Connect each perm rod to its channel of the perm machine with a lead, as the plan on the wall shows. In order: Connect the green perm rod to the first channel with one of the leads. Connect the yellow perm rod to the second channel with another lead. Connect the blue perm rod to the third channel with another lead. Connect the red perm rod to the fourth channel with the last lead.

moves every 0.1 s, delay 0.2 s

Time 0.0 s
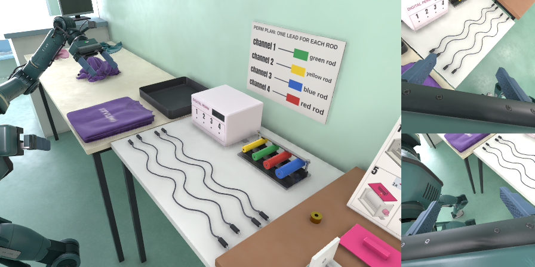C532 R409579365489562577599501513110e411605277 L411592508567566467463491408110e322609525

hold
R500497500 L500497500
R500490500e501491500 L500490500e501491500
R500483500e500483500 L500483500e500483500
R500480500e500479500 L500479500e499479500
R500483500e499482500 L500483500e499482500
R500489500e498487498 L500489500e498487499
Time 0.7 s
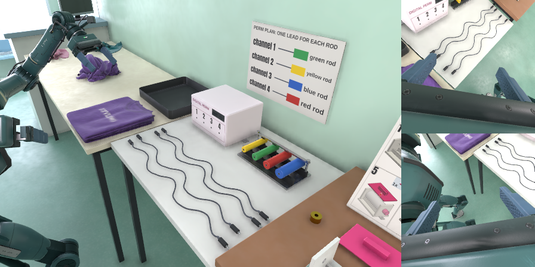C532 R409574365489562577599500513110e412601278 L411586508567566467463491408110e323605525

R500496500
L500500500
hold
hold
hold
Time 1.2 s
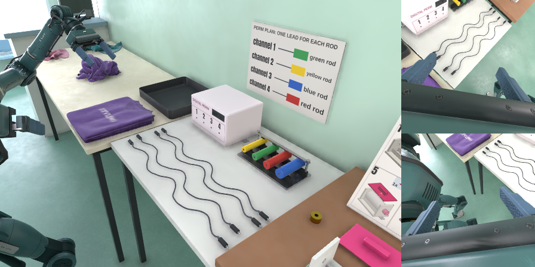C532 R409570365489562577599500513110e411596277 L411582508567566467463491408110e322600525

B502498502
B509493509
B520487519
B530480528
B537474535
R501500500 B542471540
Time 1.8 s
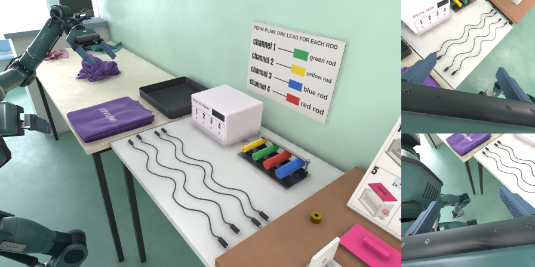C532 R414570366487562577599500516110e419596278 L412582509568566469466491407110e323600523

B546469543
B547469544
B545470542
B540473537
B533478531
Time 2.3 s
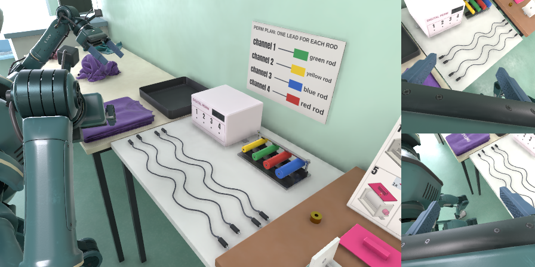C532 R444570372476562574595501531110e461596286 L421582513572566479480491402110e330600514

B525483524
B515490515
hold
hold
hold
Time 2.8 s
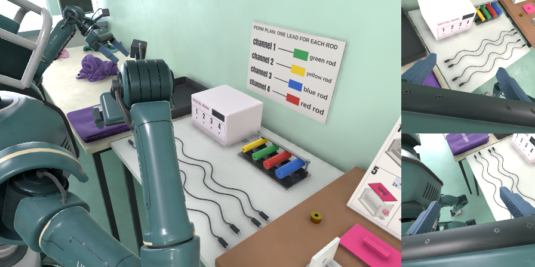C532 R465570379468562571591501541110e491596296 L427583517573567487490491401110e336600508

hold
hold
hold
R508505507500505500460 L505505502500496500460
R518511515500510500460 L512510505501492500460
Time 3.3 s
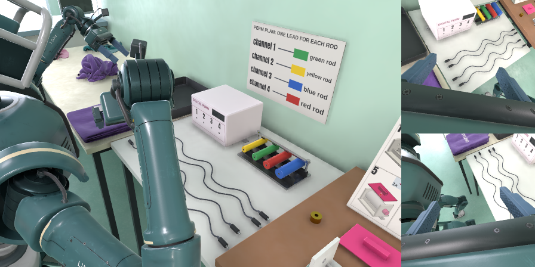C532 R464570379468562571591501541110e490596296 L426582517574566487490491401110e336600508

R526517521500515500460 L517515507501489500460
R531520525500518499460 L520517507501487500460
R534521527501519499460 L521518508501485500460
R535521528501520499461 L521519509502485500460
R535521527500520499500 L521519509502485500500
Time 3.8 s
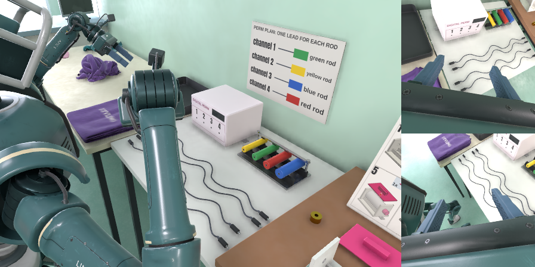C532 R474577388483563576598500521079e490597295 L433588520574567499506492400080e337601508

R533520526501520499500 L520518508501485499500
R533520524501520499500 L519518508501485499500
R533521522501520499500 L518519508502485500500
R533521519501520499500 L516518507502485500500
R531521515500520500500 L513518506501486500500
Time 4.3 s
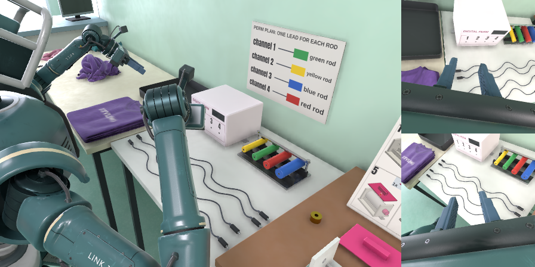C532 R492588402512562577599499485040e494600301 L444598525572566521533494406040e343606509

R530520511500520499500 L511518506501486500500
R530520510501520499500 L511518506501485500500
R530521509501520499500 L511518505502485500500
R530521508500520500500 L511518505502485500500
R529521508500520500500 L510518505501485500500
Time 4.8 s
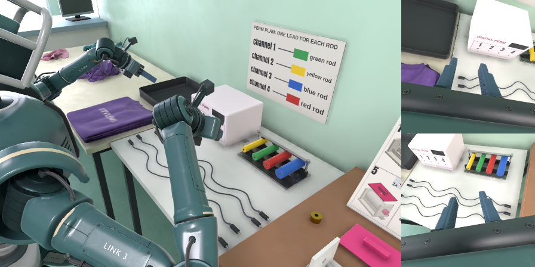C532 R509599411540561568587498451040e498605310 L451608529563566541557496418040e352611510

R528521508501520499500 L509518504501485500500
R525521506501520499500 L508518502502485501500
R522520503500520499500 L507517501502485500500
R519520500500519500500 L505517500501486500500
R517521499500519500500 L503518498501486500500e517505496
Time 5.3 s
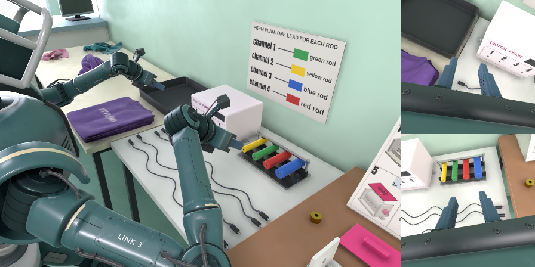C532 R524611415562560550563499423040e500611321 L456618531549565559578498437040e363617509

R515521498500520499500e502506518 L503518497501485500500e517500498
R514521497500520499500e504498517 L503517497501485500500e518497499
R514521497500519500500e505493515 L503517497502485500500e518497498
R514521497500519500500e505490517 L502517496502485500500e519497497
R511521498500519499500e505490519 L502517495501486500500e520497496
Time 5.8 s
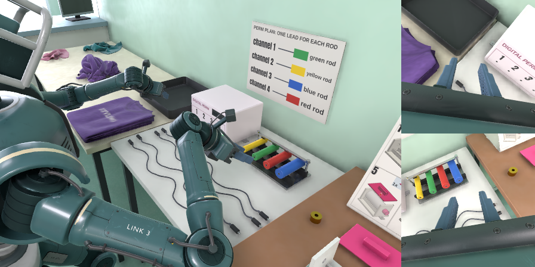C532 R534622414577560524531498405040e501615331 L458627530531563571592499461040e373619507

R509521497500519499500e505490520 L502517494501486500500e521498495
R505521497501520500500e504491522 L502517492501485501500e522498494
R501521497501520500500e503492524 L501517490501485501500e522498493
R498521498500519500500e501493525 L500517488501486500500e521498493
R496521497500519500500e500493525 L500518486501486500500e522496493
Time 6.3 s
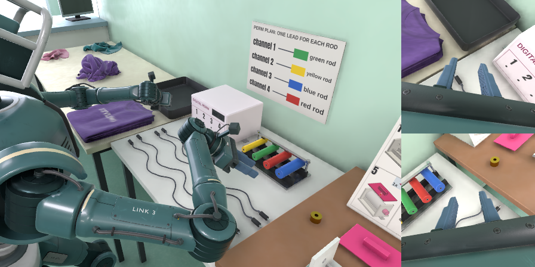C532 R539633413581559495495499400040e504610342 L460637527510561579599500488040e384618505

R496521497500519500500e499494525 L501517486501485500500e524484495
R496521497500519500500e498495526 L501517486501485500500e526472496
R495521498500519500500e496496526 L500516487501485500500e527470495
R495520498500519500500e495499525 L499516487501486500500e526477491
R496516498500515500500e496500519 L499513489501489500500e520487490
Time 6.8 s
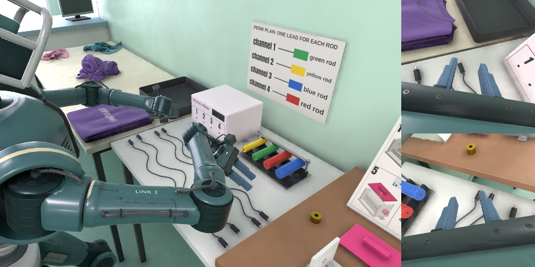C532 R538645411574558467460499408040e503606355 L460646520488559580599500515040e396611502

R497511499500509500500e497499512 L500508493500493500500e513494493
R498505500501504500500e499499506 L500504497499496500500e506497496
L500501499
R500500500500500500500
hold
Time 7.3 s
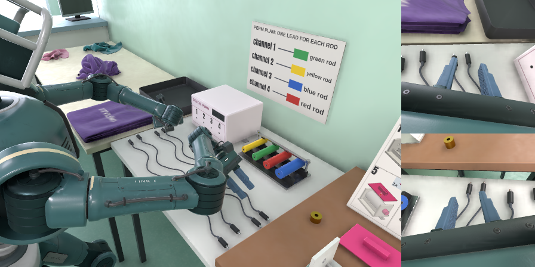C532 R536652411565558451440500420040e501606364 L460652516474558577595500532040e406604498

R501501499500501500490 L500502501500499500490
R509508494500508500500e499497506 L499508509500493500500e506498496
R517515489500515500500e497494513 L498516517500487500500e512496492
R521518486500517500500e496495516 L498520521500484500500e515496489
R520520486500516501500e494499517 L497520520500485500500e516500487
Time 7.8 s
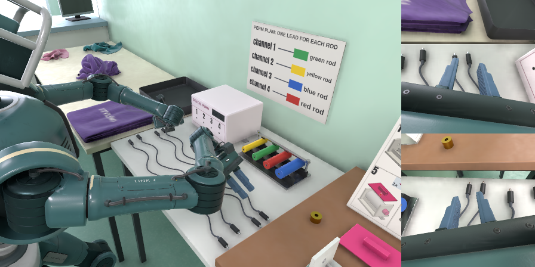C532 R537653409563558448436500423030e501606365 L460653517470558576593500536031e407604498

R517520487500512500500e494505514 L496520517500489500500e511505489
R513520489500508500500 L495521514500493500500
R508518492500504500500 L496519510500496500500
R504515496 L498515505
R501509498 L499508502
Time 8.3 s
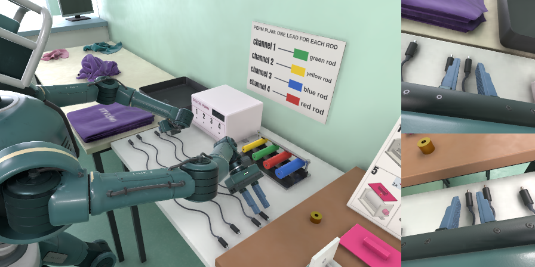C532 R547663403547558434418500442030e498607373 L458664527453558567582501557030e413605492

R500504499
L500503501500500500500
hold
R500504499500500501495 L500503501500500500496
R500503499
R500502499
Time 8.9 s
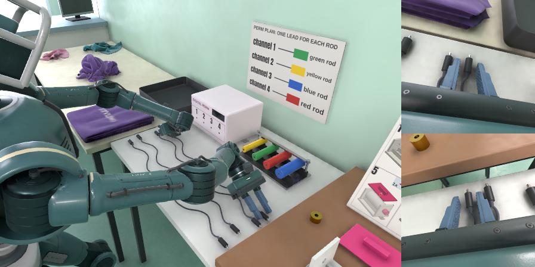C532 R548667402547558433418501443030e497609374 L457668528453558566581500558029e414608491

R500502499500500501475 L499502501499501500474
hold
L499502500
hold
R499501499 L499501500
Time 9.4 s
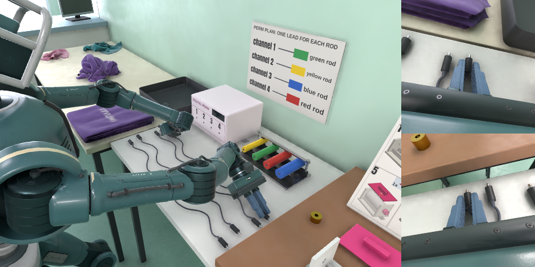C532 R549667402547558434418501443013e497608373 L457668528453558567582500558013e414607491

R498494501 L501494498
R496486504 L502487495
R496481506 L504481494
R496482505 L503481494
R498489503 L502489497
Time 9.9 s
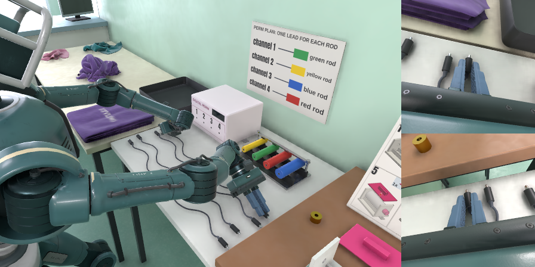C532 R548664402547558433418500443012e498607373 L458665527453558566582500558012e414606492

L501496499
hold
hold
R501498506500494500500 L503498503500506500500
R502495512500487500500 L505496506500512500500
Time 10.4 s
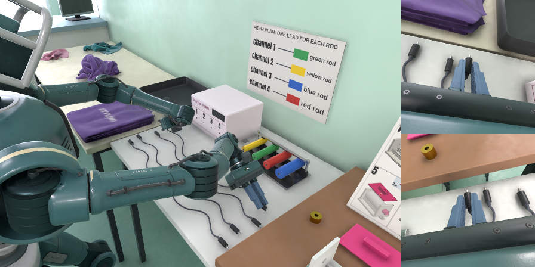C532 R547659404547558433418500443012e498604373 L459660526453558566582500558012e414603492

R502493516500483500500 L507494508500517500500
R502494517500481500500 L508494509500519500500
R501494519500480500500 L509494508500519500500
R500494519500480500500 L509494508500519500500
R500494519500481501500 L509493506500519500500
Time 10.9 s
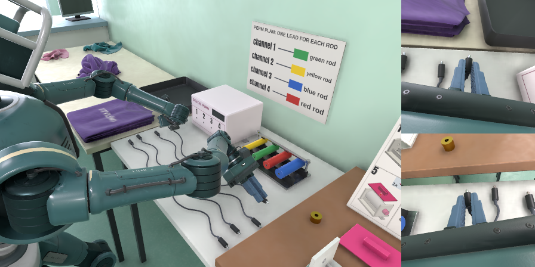C532 R547657410561558446433500426012e500601371 L462658529469558575593500538012e409600497

R499494520500481501500 L509494504500519500500
R496495521500480500500 L509495502500520500500
R494495522501480500500 L509496501499520500500
R493495523501480500500 L509495500499520500500
R493496522500480500500 L509496499500519500500
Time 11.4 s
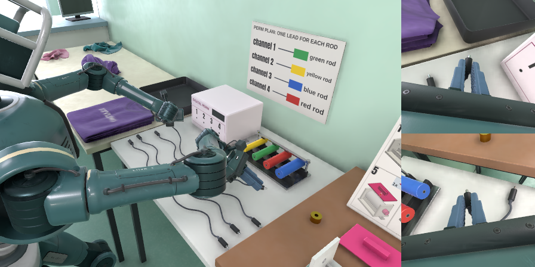C532 R547654421576558471464500407012e502597367 L466655532498558582600500503012e400595503

R492497522500480500500 L509496498500519499500
R490497522500480500500 L508497497500519500500
R488498522500481500500 L507499495500519500500e482493508
R486499522500481500500 L507499493500520500500e483493506
R484499522501480500500e501494495 L506499492500520500500e481495506
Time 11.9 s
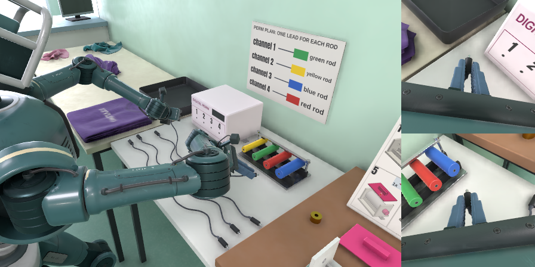C532 R542651433581558501501500400012e503594363 L471652531527558577594500467012e390591508

R484500522501480501500 L506501492499519500500e481498506
R487501521500480501500 L507502493499519500500e483498505
R490504521500481500500 L509504495500519500500e485499504
R497507519500482500500 L512507499500517499500e492500502
R504510517500485500500 L514509503500515499500e497503501
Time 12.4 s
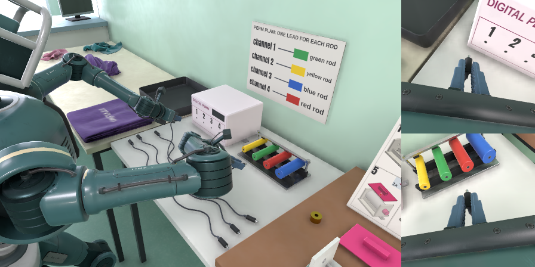C532 R535651445575558530537500407012e504591360 L475653527552559562576500435012e381589511

R508509513501489500500 L513509505500511500500
R507507509501494500500 L510506504500506500500
R505504503500497500500 L505503502500503500500
R501501501
hold
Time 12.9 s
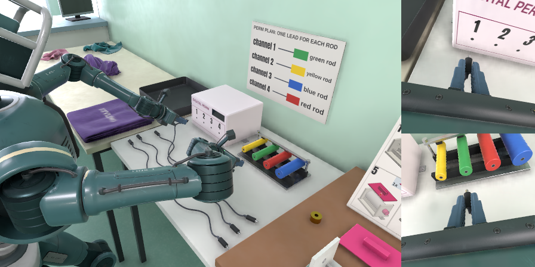C532 R536655453566558547558500418012e504593359 L481657528566558548559500419012e379590511

hold
R506500504500501500500 L505500504
R513500507500502500500 L510500507
R517500510 L514500509
R517500510500501500500 L514500510
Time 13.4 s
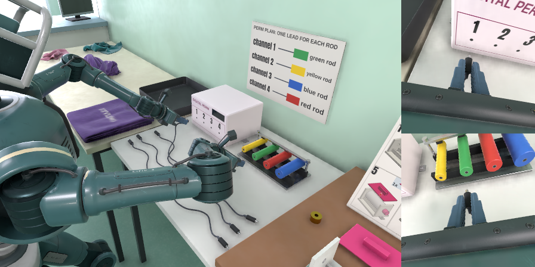C532 R537656453566558548558500419012e504593360 L482657529566558548558500419012e380590511

R515500509500501500500 L513499509
R512500508 L511500508
R511500507 L511500507
R510500507 L510500507e511498497
R510500507 L509500506
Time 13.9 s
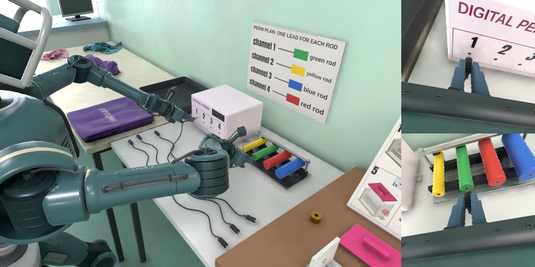C532 R546655459567558546557500418012e502595365 L489657534566558547558500419012e386591509

R510500507 L509500506
L508500505
R507500505
hold
hold
